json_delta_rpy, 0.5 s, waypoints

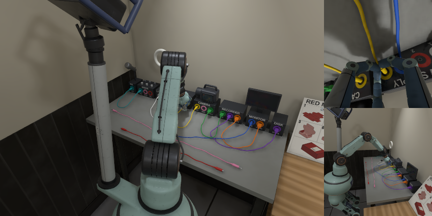R 618 227 35, 45 -1 -89, 75 55 37, 1, tips 0 -2 132, 14 2 131, -9 3 131. Base. Camera -437 -279 786, 70 46 -54, 52 -85 -4

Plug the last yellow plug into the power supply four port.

{"arm": {"position": {"x": -3.6, "y": 1.1, "z": -0.2}, "rotation": {"roll": 0.1, "pitch": -0.2, "yaw": 0.0}, "grip": 0.11, "thumb": {"thumb_x": 0.0, "thumb_y": 19.6, "thumb_z": -18.1}, "index": {"index_x": -27.3, "index_y": -9.5, "index_z": -23.0}, "middle": {"middle_x": 23.3, "middle_y": -11.7, "middle_z": -24.0}}}
